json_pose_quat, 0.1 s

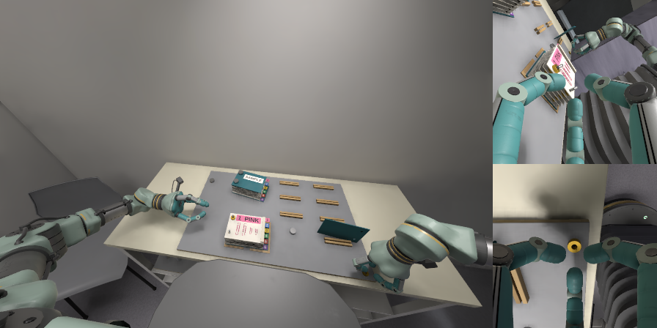R 323 -345 41, 0 0 -100, -86 51 0, 21, tips 0 -19 133, 16 9 132, -16 9 133. L 427 220 109, 0 -100 0, 0 0 100, 25, tips 0 21 147, 18 -10 146, -18 -10 146. Base. Camera 108 12 630, 74 11 -67, 15 -99 0
{"right": {"position": [0.323, -0.345, 0.041], "rotation": [0.000, 0.497, -0.868, 0.000], "gripper": 0.021, "thumb": [0.000, -0.019, 0.133], "index": [0.016, 0.009, 0.132], "middle": [-0.016, 0.009, 0.133]}, "left": {"position": [0.427, 0.220, 0.109], "rotation": [0.707, 0.707, 0.002, 0.000], "gripper": 0.025, "thumb": [0.000, 0.021, 0.147], "index": [0.018, -0.010, 0.146], "middle": [-0.018, -0.010, 0.146]}, "base": [0.000, 0.000, 0.000]}

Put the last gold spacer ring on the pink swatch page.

{"right": {"position": [0.323, -0.344, 0.037], "middle": [-0.016, 0.008, 0.133]}, "left": {"thumb": [0.000, 0.020, 0.147]}}
